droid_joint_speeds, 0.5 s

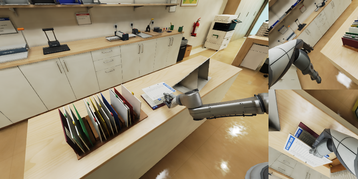R joints 52 83 -89 116 6 -29 -92, 659 -372 74, 96 25 -11, -10 -4 -99, 0, tips 18 45 134, 18 58 135, 7 49 68, -11 47 60. L joints 0 84 45 129 91 -99 35, 429 498 378, 0 0 -100, -100 -1 0, 104, tips 9 10 133, 25 -112 135, 6 -113 135, -11 -113 131. Torso joints 735. Base. Head -14 38. Camera 137 -21 587, 76 -19 -62, -24 -97 0

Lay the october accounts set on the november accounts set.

[0.14, 0.01, -0.11, 0.05, 0.21, -0.05, -0.12, 1.00, -0.002, -0.001, 0.000, 0.000, 0.000, 0.000, 0.000, 0.000, 0.000, 0.000, 0.000, 0.000, 0.00, 0.00, 0.00, 0.00, 0.00, 0.00, 0.00, 0.00, 0.000, 0.000, 0.000, 0.000, 0.000, 0.000, 0.000, 0.000, 0.000, 0.000, 0.000, 0.000, 0.000, 0.000, 0.000, 0.000, 0.00, 0.00]
